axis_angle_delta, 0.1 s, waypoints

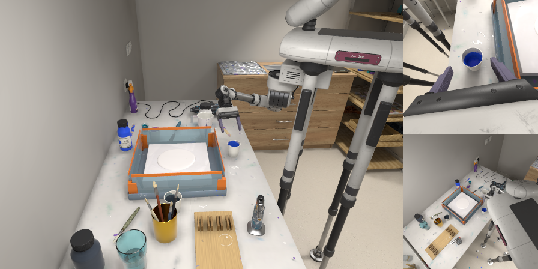R 452 52 128, -51 57 -64, 75 66 0, 87. Base. Camera 40 1225 797, 39 -78 -50, -89 -45 1

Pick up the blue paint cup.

position: -0.5 0.6 -1.6; rotation: -0.44 -0.38 -0.82 0.9
base: 0.0 0.0 0.0
